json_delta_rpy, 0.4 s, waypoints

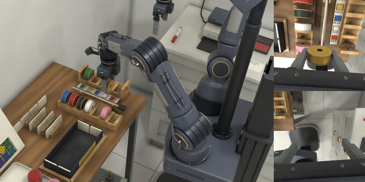R 362 -273 285, 0 0 -100, 0 -100 0, 110. L 459 42 150, -1 0 -100, -7 -100 0, 57. Base. Camera -90 1312 1407, 23 -70 -68, -92 -38 7

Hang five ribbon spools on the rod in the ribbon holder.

{"right": {"position": {"x": -0.5, "y": -0.4, "z": 0.0}, "rotation": {"roll": 0.0, "pitch": -0.1, "yaw": 0.0}}, "left": {"position": {"x": 100.2, "y": -110.4, "z": -18.8}, "rotation": {"roll": -0.1, "pitch": -0.3, "yaw": 0.0}, "grip": 0.48}}
